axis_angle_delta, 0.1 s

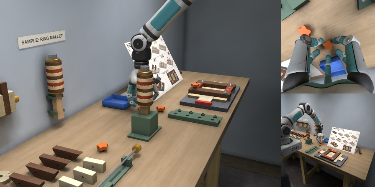R 679 87 885, -1 0 -100, 98 19 -1, 51, tips 0 -33 146, 32 -10 146, 19 26 147, -20 28 146, -32 -11 146. Base. Camera 182 1109 1309, 42 -85 -32, -90 -44 -1

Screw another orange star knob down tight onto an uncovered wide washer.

position: 0.0 0.0 -1.8; rotation: -0.53 -0.41 0.74 0.4; gripper: 4.0; thumb: 0.0 0.5 -0.1; index: -0.7 0.2 -0.2; middle: -0.5 -0.7 -0.3; ring: 0.4 -0.6 -0.2; little: 0.7 0.2 -0.2
base: 0.0 0.0 0.0
